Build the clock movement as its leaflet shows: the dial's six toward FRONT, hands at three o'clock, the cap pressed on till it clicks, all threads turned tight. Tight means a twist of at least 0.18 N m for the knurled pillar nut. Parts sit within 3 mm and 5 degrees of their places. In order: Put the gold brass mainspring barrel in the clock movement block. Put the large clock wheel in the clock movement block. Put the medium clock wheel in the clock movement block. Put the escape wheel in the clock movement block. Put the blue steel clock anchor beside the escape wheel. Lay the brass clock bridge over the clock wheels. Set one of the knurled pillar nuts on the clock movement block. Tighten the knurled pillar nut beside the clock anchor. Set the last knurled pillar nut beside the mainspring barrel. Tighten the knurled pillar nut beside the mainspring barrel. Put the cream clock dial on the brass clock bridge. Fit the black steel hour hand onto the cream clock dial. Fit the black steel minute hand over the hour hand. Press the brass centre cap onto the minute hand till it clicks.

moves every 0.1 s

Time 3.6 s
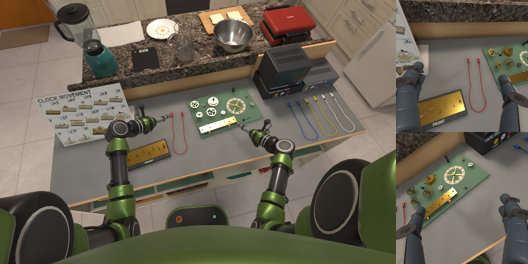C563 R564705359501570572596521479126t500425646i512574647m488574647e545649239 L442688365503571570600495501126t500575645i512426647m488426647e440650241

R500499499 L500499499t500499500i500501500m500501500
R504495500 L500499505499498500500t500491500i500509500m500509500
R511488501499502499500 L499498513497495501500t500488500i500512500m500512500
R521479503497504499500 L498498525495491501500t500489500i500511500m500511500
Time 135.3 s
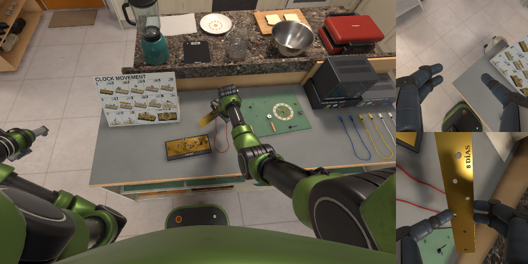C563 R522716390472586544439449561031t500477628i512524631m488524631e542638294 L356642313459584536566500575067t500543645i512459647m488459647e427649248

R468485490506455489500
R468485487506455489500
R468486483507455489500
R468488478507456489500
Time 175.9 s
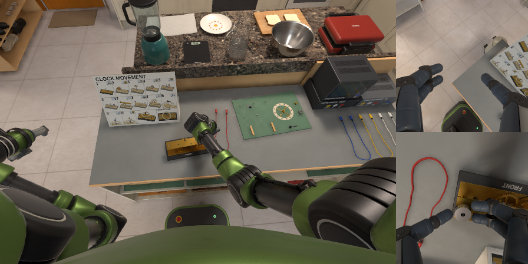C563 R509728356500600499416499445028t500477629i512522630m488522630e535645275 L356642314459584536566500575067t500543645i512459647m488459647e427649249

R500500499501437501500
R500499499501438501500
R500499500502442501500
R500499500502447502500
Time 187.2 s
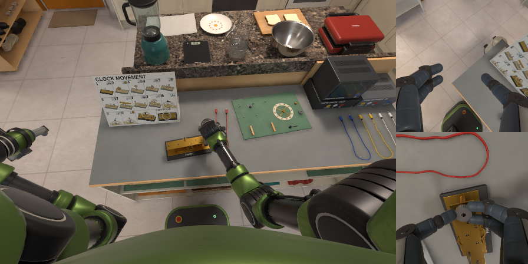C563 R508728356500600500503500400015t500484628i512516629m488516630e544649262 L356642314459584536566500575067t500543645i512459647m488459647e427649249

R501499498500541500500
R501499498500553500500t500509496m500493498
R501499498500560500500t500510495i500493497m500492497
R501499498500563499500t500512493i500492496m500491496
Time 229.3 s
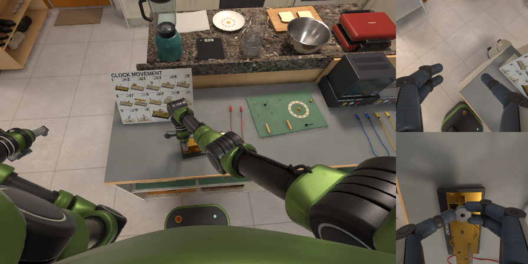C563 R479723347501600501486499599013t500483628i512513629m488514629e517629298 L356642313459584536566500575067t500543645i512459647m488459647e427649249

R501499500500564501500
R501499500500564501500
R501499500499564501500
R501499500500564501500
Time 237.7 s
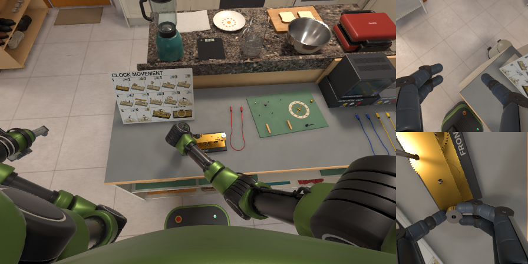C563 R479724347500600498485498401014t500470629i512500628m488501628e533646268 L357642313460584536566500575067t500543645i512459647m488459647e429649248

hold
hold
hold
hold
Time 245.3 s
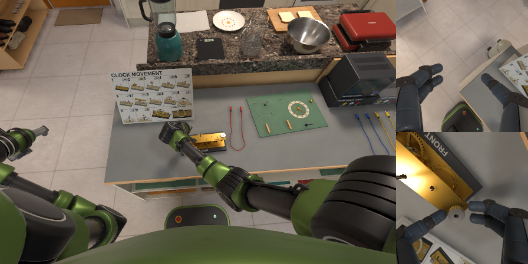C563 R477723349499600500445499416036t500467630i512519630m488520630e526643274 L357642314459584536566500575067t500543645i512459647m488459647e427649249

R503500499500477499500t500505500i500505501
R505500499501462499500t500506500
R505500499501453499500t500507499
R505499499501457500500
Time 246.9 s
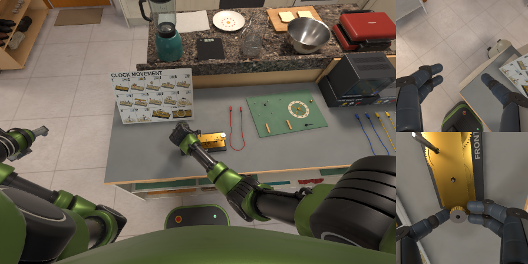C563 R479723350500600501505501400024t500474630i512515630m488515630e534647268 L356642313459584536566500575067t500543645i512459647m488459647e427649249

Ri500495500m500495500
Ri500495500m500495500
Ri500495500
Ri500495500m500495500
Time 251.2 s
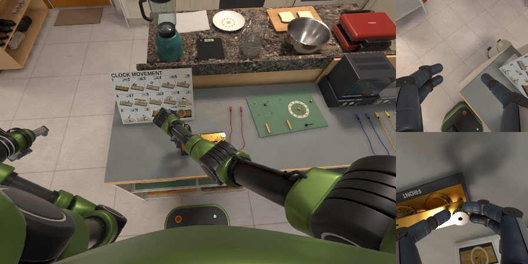C563 R477723350497600501400497509027t500473629i512513629m488520631e513632291 L357642314459584536566500575067t500543645i512459647m488459647e427649249

Rt500500501i500514501m500504500
Rt500504501i500506501m500501500
hold
Rt500503500
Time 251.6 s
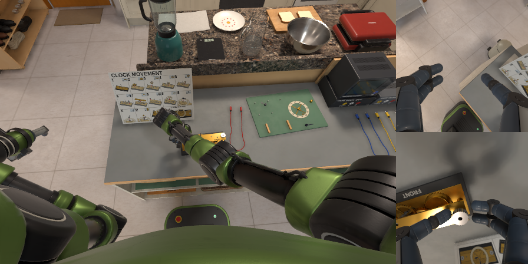C563 R477723350497600501400497509031t500475629i512523630m488523631e513632291 L357642313459584536566500575067t500543645i512459647m488459647e427649249

R502499499500495499500
R504499498500479498500t500501500
R505499498500463497500
R506499498500453498500
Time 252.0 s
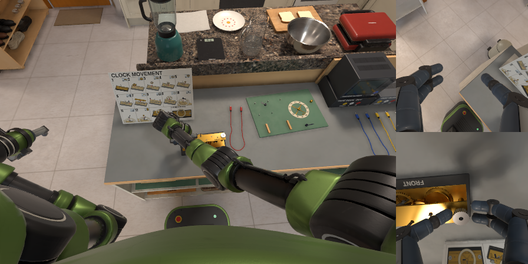C563 R478723349499600500402499481029t500477629i512522630m488523631e515634288 L357642313459584536566500575067t500543645i512459647m488459647e428649248

R505499499500449499500
R504499499501448499500
R502499499501448499500
R501499499501448500500
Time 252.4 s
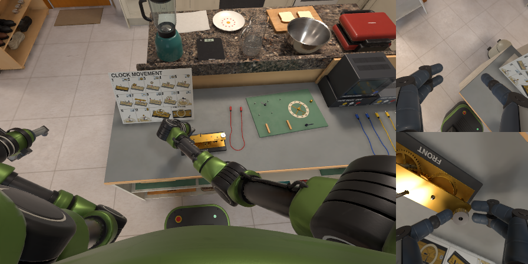C563 R479723350501600499433500426029t500477629i512522630m488523631e523641278 L357642314459584536566500575067t500543645i512459647m488459647e427649249

R501499500501454500500
R502499500501470500500
R501499499501486500500
hold
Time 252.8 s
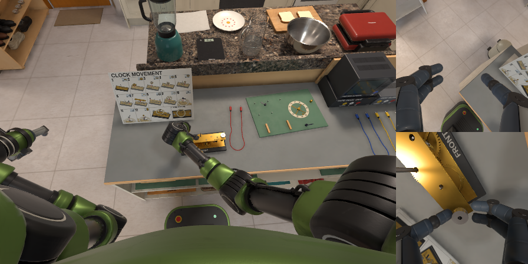C563 R479723350501600500462501407029t500476630i512522630m488523631e528645273 L356642314459584536566500575067t500543645i512459647m488459647e427649249

hold
hold
R501500499i500495501m500495500
hold
Ri500495500m500495500
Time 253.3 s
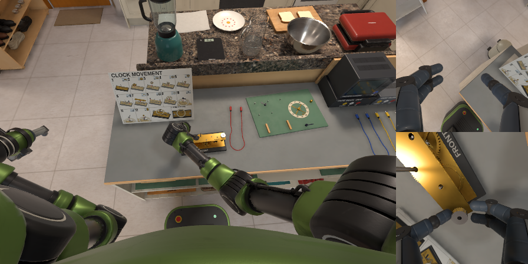C563 R479723350501600500462501407026t500476630i512519631m488520631e529645272 L356642314459584536566500575067t500543645i512459647m488459647e427649249

Ri500495500m500495500
Ri500494500m500495500
Rm500495500
Ri500495500m500495500
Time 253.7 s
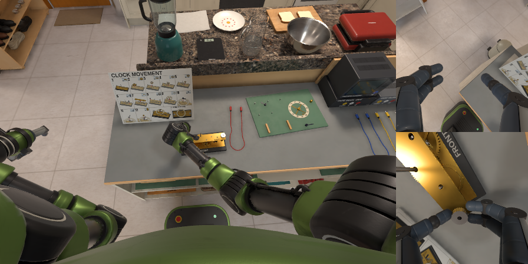C563 R479723350501600500462501407022t500476630i512514631m488515631e529645272 L356642314459584536566500575067t500543645i512459647m488459647e427649249

Ri500494500m500499500
Ri500494500
Ri500494500
Rt500501499i500499499m500498499
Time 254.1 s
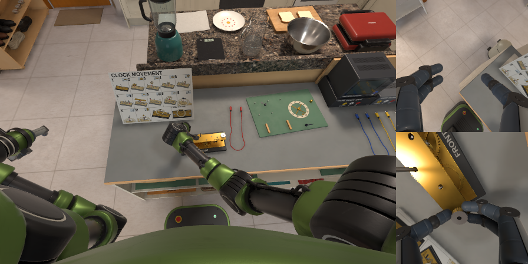C563 R479723350501600500462501407018t500476630i512507631m488514631e529645272 L357642314459584536566500575067t500543645i512459647m488459647e427649249

Rt500507497i500497497m500494497
Rt500512494i500494495m500490495
Rt500514492i500492494m500489494
R501499499500506501500i500494496
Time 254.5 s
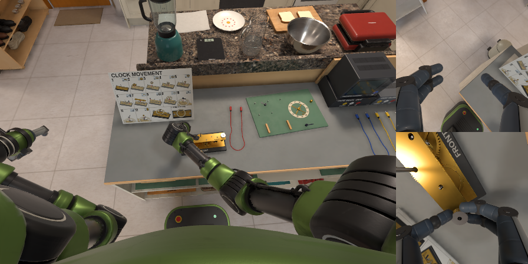C563 R479723350501600500462501407013t500479628i512504628m488513630e529645272 L357642314459584536566500575067t500543645i512459647m488459647e427649249

R500499498500526501500t500513493i500495497m500488494
R500498498500546500500t500512494i500497499
R500498498500558500500i500498500
R501498498500563499500
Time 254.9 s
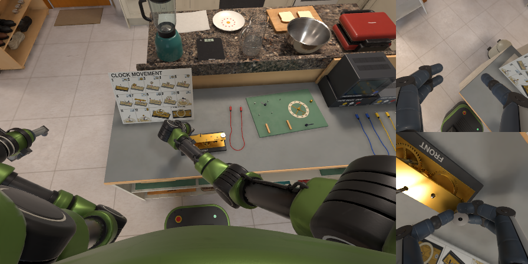C563 R478724349499600500426499433010t500480628i512501627m488513630e523641278 L356642313459584536566500575067t500543645i512459647m488459647e427649249

R502498498500564499500
R503498498500564499500t500509496i500501501m500489494
R503498498499563499500t500507497m500488494
R503498497499563499500t500508496i500500501m500486493
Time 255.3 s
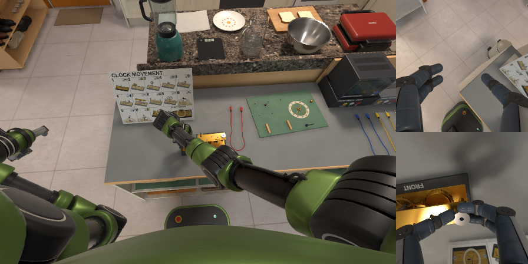C563 R478724349499600501400499496010t500481627i512502628m488515631e514632290 L357642313459584536566500575067t500543645i512459647m488459647e428649248

R504499497499564500500t500509495i500498499m500484492
R504499497499564500500
R502498498500500500500m500483491
Rm500483491
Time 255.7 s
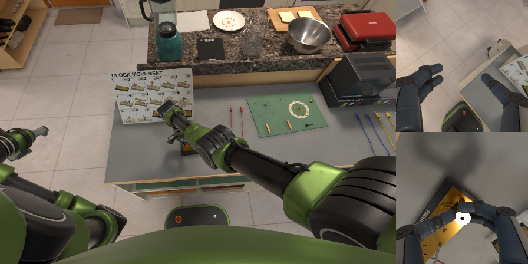C563 R478723349500600501420499560010t500483627i512502628m488516631e511624300 L357642313459584536566500575067t500543645i512459647m488459647e428649248

Rt500508496
Rm500483491
hold
Rm500483490
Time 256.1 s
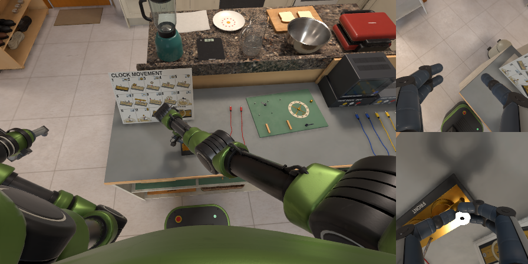C563 R478723350500600501410499543010t500482628i512502628m488515631e511626298 L357642313459584536566500575067t500543645i512459647m488459647e428649248

R502499499500500500500
hold
hold
hold
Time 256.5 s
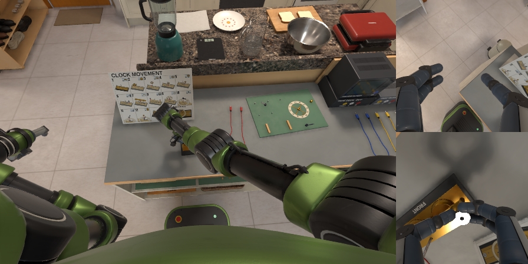C563 R478723350500600501410500544010t500482628i512502628m488515631e510625298 L357642313459584536566500575067t500543645i512459647m488459647e428649248

hold
Rt500504497i500499499m500490495
Rt500501500i500499500m500499500
Rt500499500i500501500m500501500
Rt500498500i500503500m500502500
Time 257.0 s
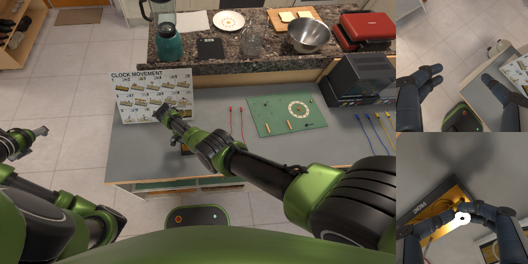C563 R478723350500600501410500544012t500481628i512503629m488518632e510625298 L357642313459584536566500575067t500543645i512459647m488459647e428649248

R501499499t500496500i500504500m500503500
R501499499t500493500i500511500m500505499
Rt500495501i500517501m500505499
Rt500499501i500521502m500503499
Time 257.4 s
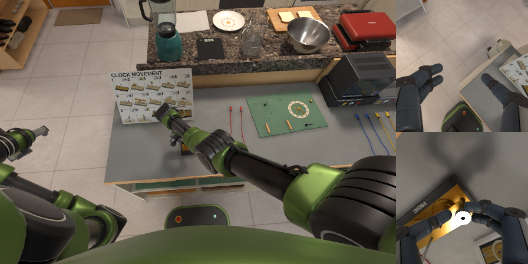C563 R478723350500600501410500543027t500475629i512515629m488522631e510626298 L357642314459584536566500575067t500543645i512459647m488459647e427649249

hold
Ri500505501
R502499499500489501500i500499501m500499500
R503499499500468501500
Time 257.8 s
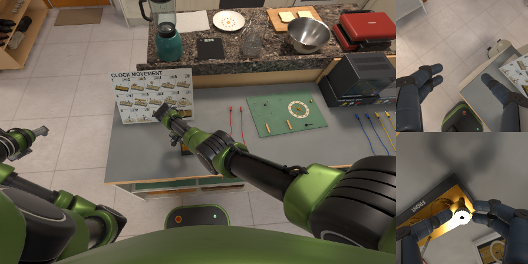C563 R478723350499600501407499536030t500477629i512524630m488523631e510626297 L357642313459584536566500575067t500543645i512459647m488459647e428649248

R504500498499448500500i500498500
R505500499500437499500
R505499499501434499500i500499500
R504499499501434500500
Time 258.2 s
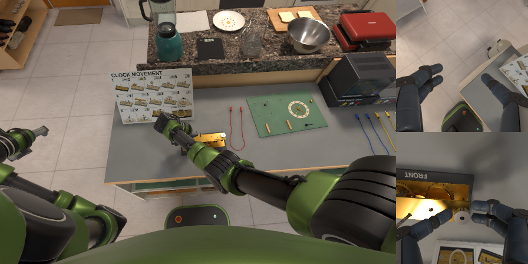C563 R478723350499600499404499472029t500477629i512523630m488522631e517636286 L357642313459584536566500575067t500543645i512459647m488459647e427649249

R502499499501434500500
R501499500502434500500
R501499500502434500500
R501499500502434501500
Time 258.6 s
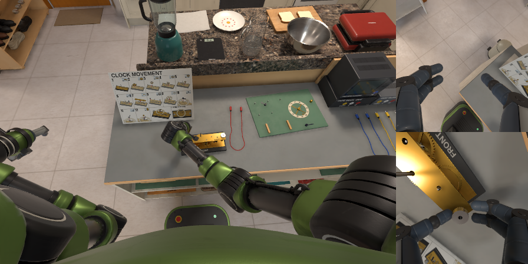C563 R479723350500600499454499411029t500477629i512522631m488522631e527644274 L357642314459584536566500575067t500543645i512459647m488459647e427649249

R500499499501436501500
R500500499501440501500
R499499500501446501500
R500499500502462501500
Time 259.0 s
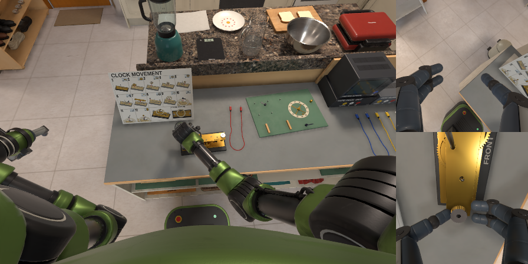C563 R478723350501600499533499406030t500475630i512522631m488522631e535647268 L356642314459584536566500575067t500543645i512459647m488459647e427649249

hold
Rt500502500
R500500499500499501500
R501500499
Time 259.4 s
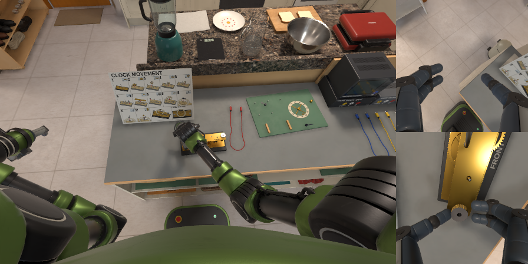C563 R478723350500600500543500410029t500476630i512522631m488522631e537647267 L356642314459584536566500575067t500543645i512459647m488459647e427649249

Rt500502499
Ri500497500m500497500
Rt500501499i500495500m500495500
Ri500495500m500495500
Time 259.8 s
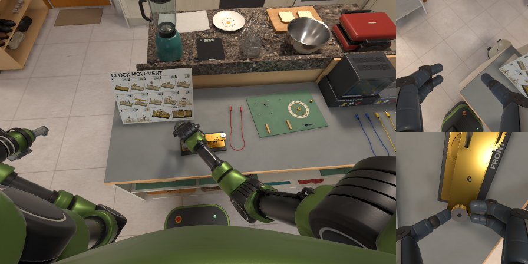C563 R478723350500600500543500410026t500476630i512519631m488519631e537647267 L356642314459584536566500575067t500543645i512459647m488459647e427649249

Ri500495500m500495500
Ri500495500m500495500
Rt500501500i500495500m500495500
Ri500495500m500495500
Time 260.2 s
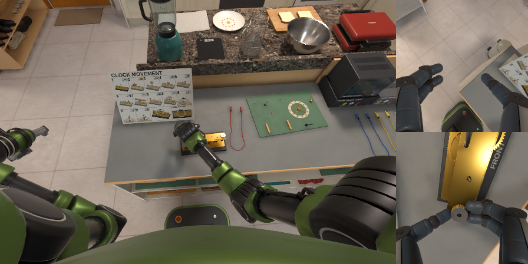C563 R478723350500600500543500410021t500476630i512514631m488514631e537647267 L356642314459584536566500575067t500543645i512459647m488459647e427649249

Ri500495500m500495500
Ri500495500m500495500
Rt500501500i500498500m500499500
Rt500506497i500497498m500497498
Rt500511494i500494496m500494496
R501499499500502500500t500516491i500491494m500490494
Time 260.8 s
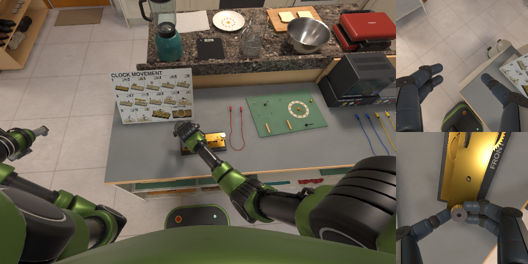C563 R478723350500600500543500410017t500476629i512510630m488510631e537647267 L356642314459584536566500575067t500543645i512459647m488459647e427649249

R501499499500516500500t500514492
R501499498500533500500t500514493i500491495
R502499498500548500500
R502498498500557500500
